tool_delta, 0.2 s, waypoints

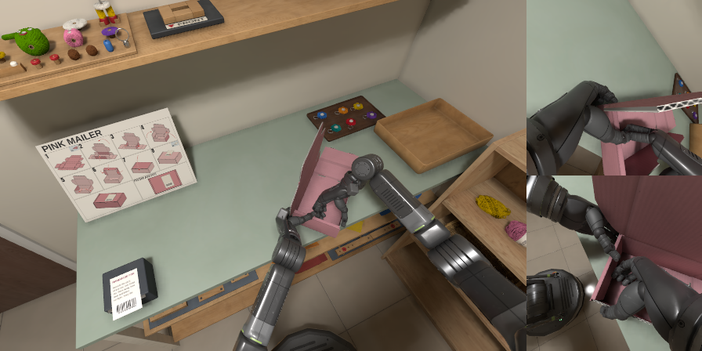R 188 770 379, 8 86 -50, -87 30 38, 61, tips 16 6 124, 21 82 125, 4 82 125, -12 78 122, -27 79 109. L 92 760 406, 68 37 64, 72 -52 -47, 71, tips 15 -1 125, 21 -79 126, 4 -95 125, -12 -100 122, -28 -82 109. Base. Camera 1640, -4 80 60, 100 4 0

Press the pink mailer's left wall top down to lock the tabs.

R500500500500500500496t500505500i500500500m500500500r500500500l500500500 L501502501500500500485t499498500i500508499m500499500r500500500l500501500 B500500500
